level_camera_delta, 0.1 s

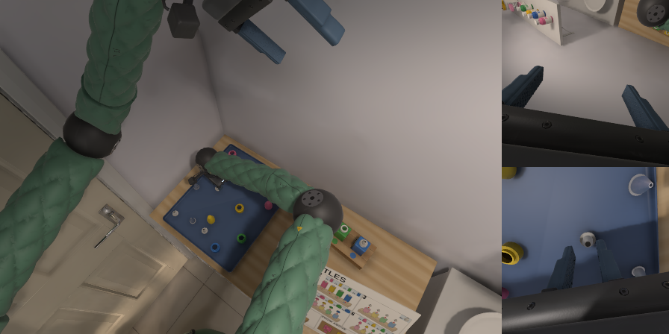R -213 1113 546, 0 100 0, -73 0 68, 30. L 47 256 323, 72 67 -18, -48 68 55, 110. Base. Camera 1169, -5 87 49, 100 6 0

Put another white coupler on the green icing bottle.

R498500501500500500500 L501500499 B500500500
